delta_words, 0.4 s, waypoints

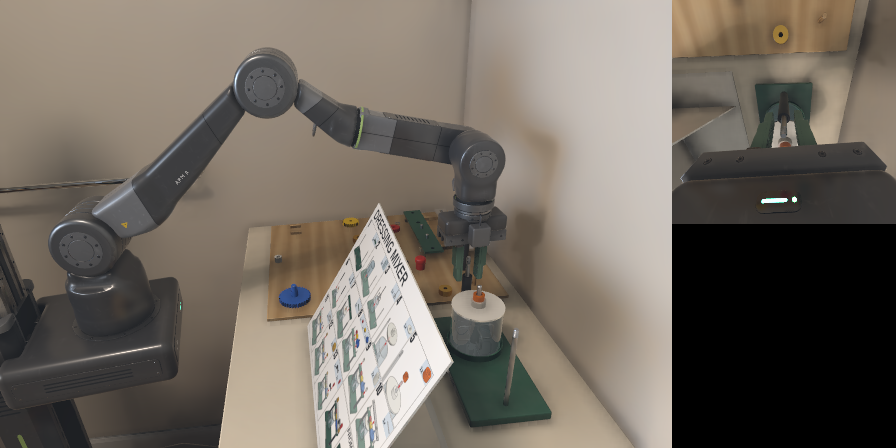R 222 499 779, 0 100 -1, 99 0 15, 28. Base. Camera 632, -2 44 90, 100 5 0

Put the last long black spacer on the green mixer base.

R right 2 up 54 away 9 tipaway 0 B500500500
